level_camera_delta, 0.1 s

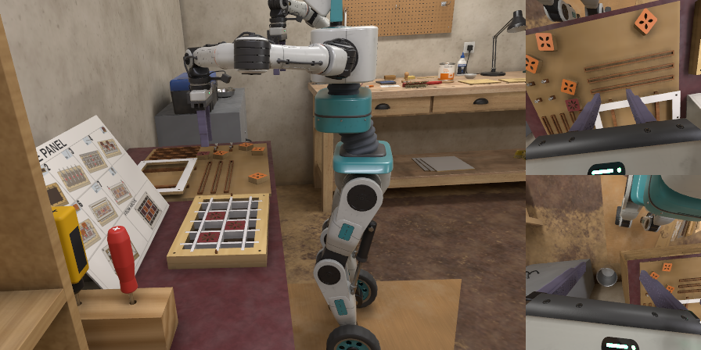R 62 169 1686, 0 100 0, -23 0 -97, 128. L -201 334 1243, 1 100 0, -2 0 -100, 60. Base. Camera 450, -2 35 94, 100 5 0

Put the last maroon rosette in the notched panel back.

R500500500500500500500 L485497552500500500500 B500500500
